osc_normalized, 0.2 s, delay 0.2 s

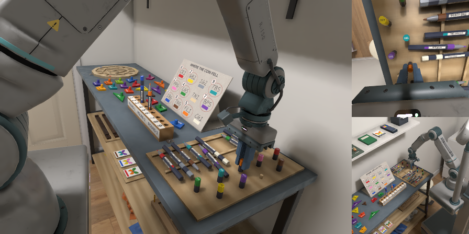R 548 102 43, 0 0 -100, -18 98 0, 13. Base. Camera 202 -280 391, 33 84 -43, 94 -33 7

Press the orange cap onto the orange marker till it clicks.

[-0.107, 0.248, 0.134, 0.000, 0.000, 0.000, 1.00, 0.000, 0.000, 0.000]
